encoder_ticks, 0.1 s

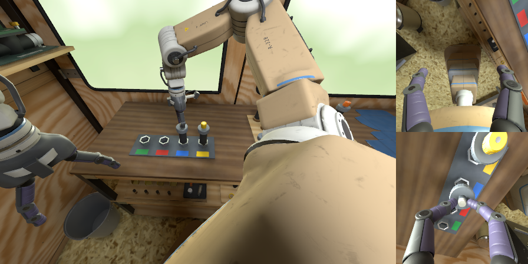R joints -46 142 37 100 -61 27 -4, 409 -369 150, -1 0 -100, -84 53 1, 16, tips 0 -16 145, 0 17 146. L joints 135 -12 -107 81 -71 45 -86, 347 -2 253, 0 0 -100, 0 -100 0, 126, tips 0 75 146, 0 -74 147. Torso joints 431. Base. Head -52 45. Camera 78 -66 542, 43 -56 -71, -79 -62 0
1519,3661,2474,3184,1351,2354,2002,16,0,-16,145,0,17,146,3581,1915,836,2969,1242,2557,1071,126,0,75,146,0,-74,147,431,0,0,2048,1457,2561

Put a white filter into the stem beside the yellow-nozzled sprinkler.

1559,3661,2472,3188,1328,2383,1993,45,0,-30,145,0,32,146,3581,1916,837,2971,1242,2556,1072,126,0,75,146,0,-74,147,431,0,0,2048,1457,2560
